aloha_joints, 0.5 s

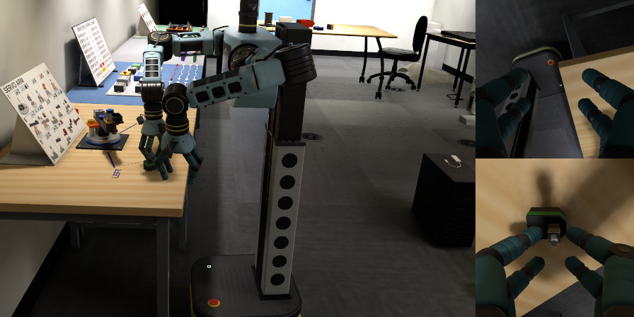R joints 88 -2 -109 89 -89 67 52, 355 101 50, -5 6 -100, -78 -62 0, 23, tips 19 -20 132, 19 20 131, -19 19 131, -19 -19 131. L joints 52 115 -69 122 -74 73 -14, 282 440 135, -6 -17 -98, 94 -35 0, 54, tips 19 35 131, 19 -35 131, -19 -35 131, -19 35 131. Torso joints 700. Base. Camera 315 1659 674, -14 -92 -37, -99 13 6
[0.912, 2.001, -1.199, 2.137, -1.287, 1.266, -0.243, 0.49, 0.019, 0.035, 0.131, 0.019, -0.035, 0.131, -0.019, -0.035, 0.131, -0.019, 0.035, 0.131, 1.543, -0.027, -1.906, 1.560, -1.546, 1.172, 0.906, 0.21, 0.019, -0.020, 0.132, 0.019, 0.020, 0.131, -0.019, 0.019, 0.131, -0.019, -0.019, 0.131, 0.700, 0.000, 0.000, 0.000]

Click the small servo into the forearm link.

[0.912, 2.001, -1.199, 2.137, -1.287, 1.266, -0.243, 0.49, 0.019, 0.035, 0.131, 0.019, -0.035, 0.132, -0.019, -0.035, 0.132, -0.019, 0.035, 0.131, 1.543, -0.027, -1.906, 1.560, -1.547, 1.171, 0.907, 0.05, 0.018, -0.009, 0.132, 0.019, 0.010, 0.131, -0.019, 0.011, 0.131, -0.019, -0.011, 0.131, 0.700, 0.000, 0.000, 0.000]
